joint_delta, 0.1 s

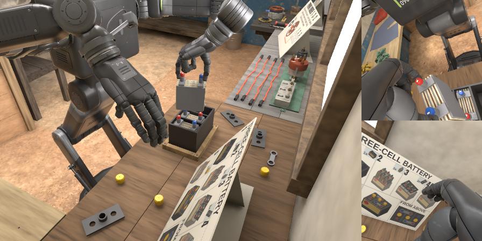R joints 122 65 -103 113 -100 74 -130, 472 -290 342, 0 0 -100, 100 0 0, 96, tips 15 -12 123, 21 106 124, 4 106 125, -13 107 122, -28 104 102. L joints 93 22 -81 84 129 -98 -85, 385 36 285, 0 -2 -100, 89 45 0, 45, tips 17 -7 125, 15 -88 125, 6 -45 63, -10 -43 56, -22 -42 51. Torso joints 347. Base. Camera 780 -587 671, -46 65 -61, 81 58 2

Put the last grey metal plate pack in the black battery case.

R499502499501499499500500 L491538501528497433417485t502461492i503539493m500500500r500500500l500500500 B500500500
